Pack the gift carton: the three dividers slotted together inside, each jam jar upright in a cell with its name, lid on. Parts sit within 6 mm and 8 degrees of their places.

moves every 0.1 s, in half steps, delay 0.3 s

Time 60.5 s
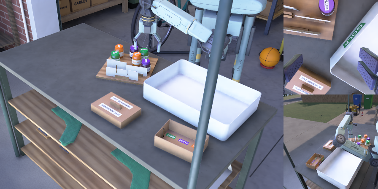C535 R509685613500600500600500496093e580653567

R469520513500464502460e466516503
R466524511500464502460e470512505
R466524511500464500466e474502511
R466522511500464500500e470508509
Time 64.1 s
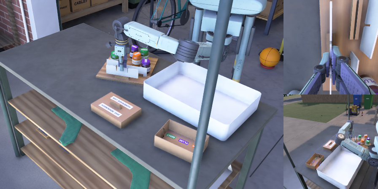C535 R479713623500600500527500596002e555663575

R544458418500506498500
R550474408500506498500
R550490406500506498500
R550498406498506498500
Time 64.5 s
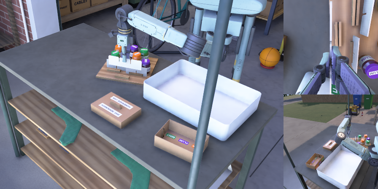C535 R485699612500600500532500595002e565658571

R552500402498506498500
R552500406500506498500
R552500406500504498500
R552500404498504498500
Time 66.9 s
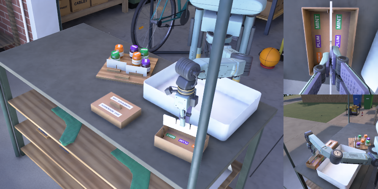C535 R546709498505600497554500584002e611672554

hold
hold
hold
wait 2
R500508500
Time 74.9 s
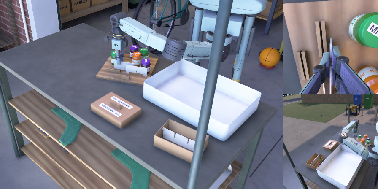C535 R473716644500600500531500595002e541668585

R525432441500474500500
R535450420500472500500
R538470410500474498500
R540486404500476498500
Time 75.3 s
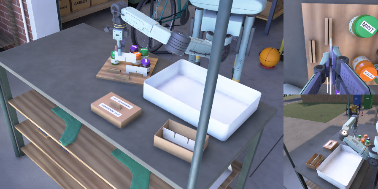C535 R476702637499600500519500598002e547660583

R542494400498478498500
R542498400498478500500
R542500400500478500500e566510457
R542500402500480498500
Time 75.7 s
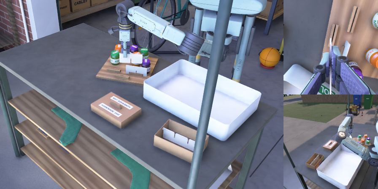C535 R485698616500600500500500600002e561658573

R542500400500478498500
R542500402500478500500
R542500400498478500500
R540500402498480500500
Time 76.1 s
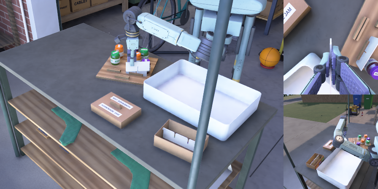C535 R494698595500600500484500599002e576660565

R540502400500478498500
R542502402500478498500
R542500404498480500500
R542498402498480500500
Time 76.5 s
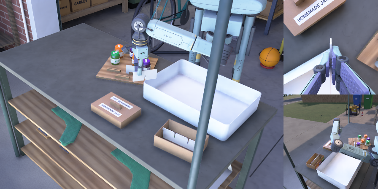C535 R504698570500600500466500594002e589661560

R542500402500478500500
R542502400500478500500
R540500402498480500500
R540500402498478500500
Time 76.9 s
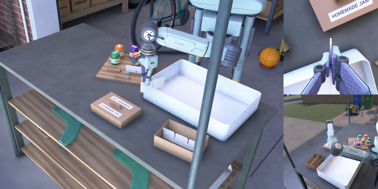C535 R512698551500600500453499588002e598663558

R540500404498478500500
R540500402498480498500
R540500402500480498500
R540502404498478500500
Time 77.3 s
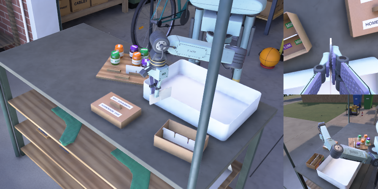C535 R522698526500600500437500578002e603664557

R542508402498476500500
R538524408498476500500
R531544423498476500500
R520552447498478500500
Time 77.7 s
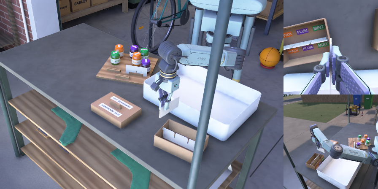C535 R530698508500600501427500568002e600665557

R509550476498484500500
R502530494
R500512500
R498500500500500500500
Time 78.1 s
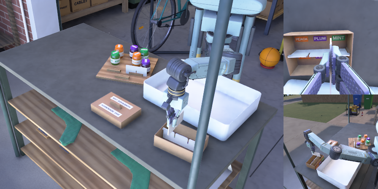C535 R535708496500600500417500556002e599670555

hold
hold
R500508500
R500516500
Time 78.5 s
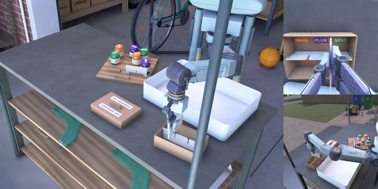C535 R535710496500600500417500555002e600671555

R500524498
R500526500
R500538500
R500548500
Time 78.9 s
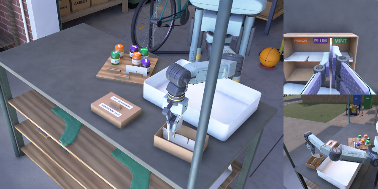C535 R535714495500600500417500555002e600673554

R500546500
R500536500
R500530500
R500524500
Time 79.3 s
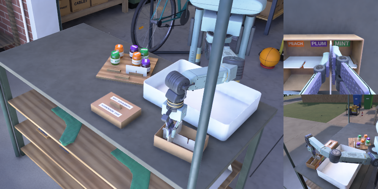C535 R535722496500600500417500555002e603677553

R500516500
hold
hold
R500506498500500500511
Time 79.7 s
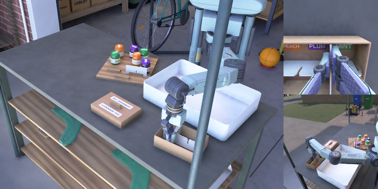C535 R535725496500600500417500555002e604678553

R500502498
R500498500
hold
hold
hold
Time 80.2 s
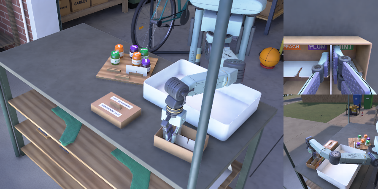C535 R535726495500600500417500555017e604679553

hold
hold
R498472500
R496442506500506500500
R489424530500518500500
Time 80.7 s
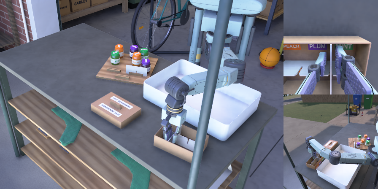C535 R535725496500600500417500555017e604678553

R482426557500526500500
R474442581500530500500
R468464597500530500500e522486505
R466486602502528500500
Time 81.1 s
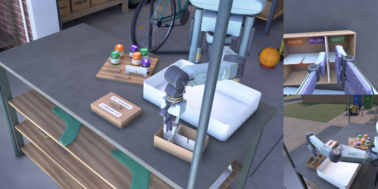C535 R532709504500600499425500567017e603671555

R465496606502526500500
R466500604502524500500
R465500608502524500500
R465500608502524500500
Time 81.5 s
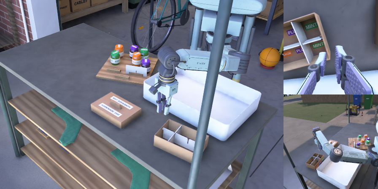C535 R525706527500600499441501580017e607669555

R465500606502524500500
R465500606502524500500
R465500610502524500500
R466502604502522500500
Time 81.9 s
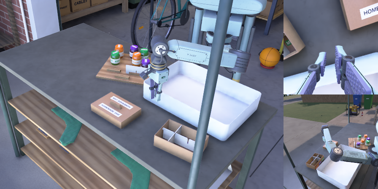C535 R517706550500600499457501590017e606667556

R465502606502524500500
R464500604502524500500
R463500608502524500500
R465500606500524500500
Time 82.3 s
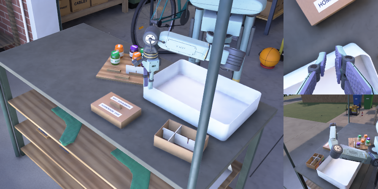C535 R510706573500600499473501596017e598665557

R467500606502524500500
R465500606502524502500
R464500602502524502500e431498523
R465500606500524500500e423498529
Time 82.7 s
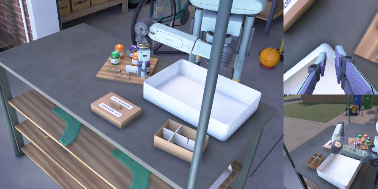C535 R502706597500600500491500600017e585663560

R467500606500524500500
R467506606502524500500
R468512599502524500500
R475522573502522502500
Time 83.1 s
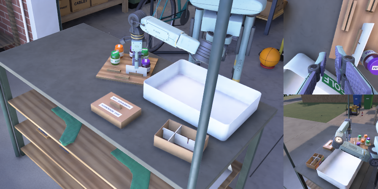C535 R495706620500600499510501599017e569662567

R484530549500518502500
R493522520500510500500
R496508506
hold
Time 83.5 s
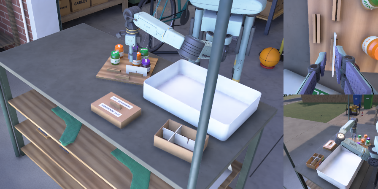C535 R490711634500600499525501597017e557663574

hold
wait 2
R502524500
R502546500
R500554498
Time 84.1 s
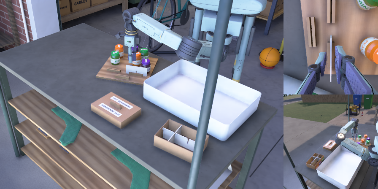C535 R490712634500600500525500597017e556663574

R500546500500502502483
R500528500
R500512500502500500500
R500504500
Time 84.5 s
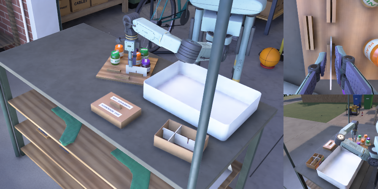C535 R490722634500600500526500597017e555668572

hold
hold
hold
hold
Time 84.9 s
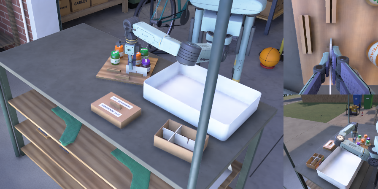C535 R490723634500600501526500597002e555669572

R500474500498498500500
R500446496498494500500
R505420486500486500500
R513410469500480500500
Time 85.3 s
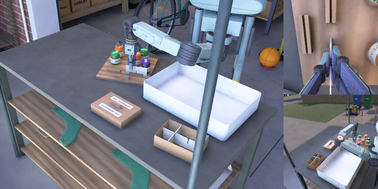C535 R490723634500600500525500597002e556667572

R522418443500474500500
R531436423500472500500
R536460408500474498500e569494467
R540478400500476498500
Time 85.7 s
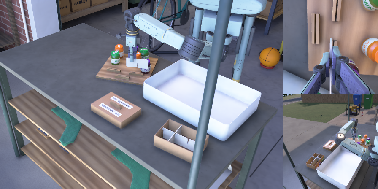C535 R493704627499600500511500599002e563659572

R542492396500478498500
R542498398500480500500
R540502396498478500500
R540502396498478500500
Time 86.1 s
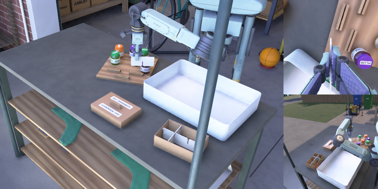C535 R500698609499600501495499600002e578659564

R542500398500480498500
R542500400500480498500
R542500396498478500500
R540500400498480500500
